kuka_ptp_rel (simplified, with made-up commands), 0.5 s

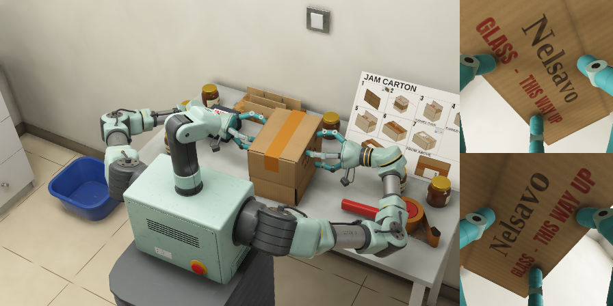R joints 50 38 -40 75 -74 89 77, 547 -124 152, -5 99 -15, -1 15 99, 95, tips 0 -56 146, 48 27 146, -49 27 146. L joints 71 48 -85 88 -30 53 71, 536 81 152, 5 -99 -15, -1 15 -99, 96, tips 0 56 146, 49 -27 146, -48 -27 146. Torso joints 304. Base. Camera -778 -628 1380, 64 40 -65, 48 -88 -7

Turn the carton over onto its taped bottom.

R: PTP_REL {A1 -1.04, A2 -1.56, A3 6.77, A4 3.44, A5 1.21, A6 -0.95, A7 -29.80}
R: GRIP(96.8)
R: SET_middle({middle_x -0.8, middle_y 0.9, middle_z 1.0})
L: PTP_REL {A1 -5.09, A2 -0.98, A3 12.80, A4 1.13, A5 -4.63, A6 2.74, A7 -29.68}
L: GRIP(96.3)
L: SET_index({index_x -0.7, index_y -0.5, index_z 0.9})
